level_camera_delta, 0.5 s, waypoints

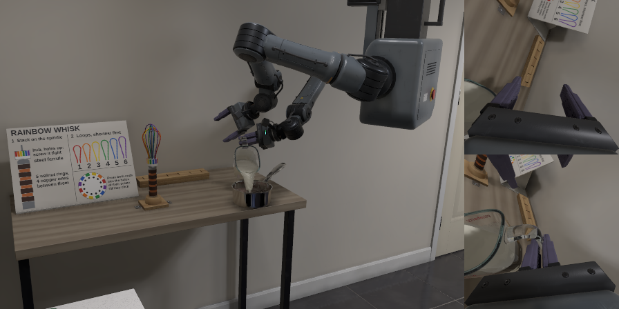R 49 428 1773, -90 32 30, -11 -82 56, 11. L -28 364 1694, -72 57 39, -40 -80 45, 80. Base. Camera 617, 0 26 96, 100 -2 0

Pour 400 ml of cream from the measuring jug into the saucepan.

R502488487511500503490 L499499500
